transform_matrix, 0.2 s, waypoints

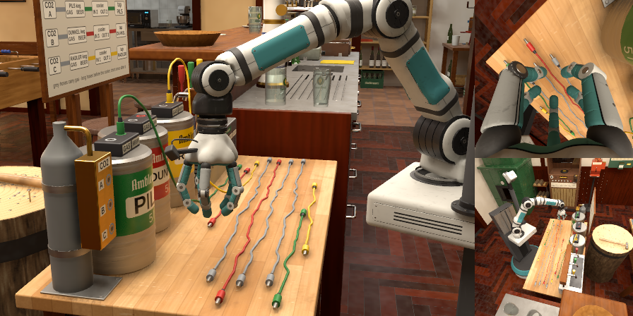R 361 536 156, -5 10 -99, 41 -91 -11, 49, tips 0 -32 147, 31 -10 147, 19 26 147, -19 26 146, -31 -10 147. Base. Camera -281 1355 547, 56 -79 -27, -82 -58 0
matrix: 0.913 0.406 -0.048 0.361 0.409 -0.907 0.099 0.536 -0.003 -0.111 -0.994 0.156; gripper: 0.049; thumb: 0.000 -0.032 0.147; index: 0.031 -0.010 0.147; middle: 0.019 0.026 0.147; ring: -0.019 0.026 0.146; little: -0.031 -0.010 0.147
base: 0.000 0.000 0.000

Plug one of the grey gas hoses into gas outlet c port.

matrix: 0.912 0.406 -0.048 0.358 0.409 -0.907 0.100 0.535 -0.003 -0.110 -0.994 0.152; little: -0.031 -0.011 0.147
